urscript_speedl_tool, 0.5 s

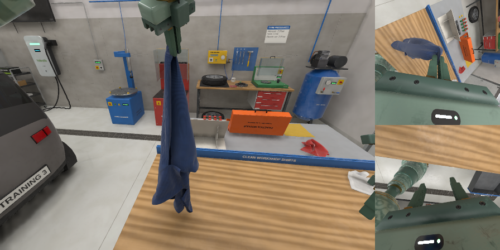R 435 329 206, 0 100 -2, 97 1 25, 59. L -33 13 440, 6 81 58, 70 -45 55, 4. Base. Head 6 29. Camera 1641, 0 48 88, 100 0 0

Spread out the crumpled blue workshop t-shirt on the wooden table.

speedl(in_tool([0.000, 0.000, 0.000, 0.00, 0.00, 0.00]), a=5) # right
rq_move(117) # right
speedl(in_tool([-0.005, 0.000, -0.010, 0.14, -0.26, -0.27]), a=5) # left
rq_move(250) # left
set_base([0.000, 0.000, 0.000])
set_head([0.00, 0.00])
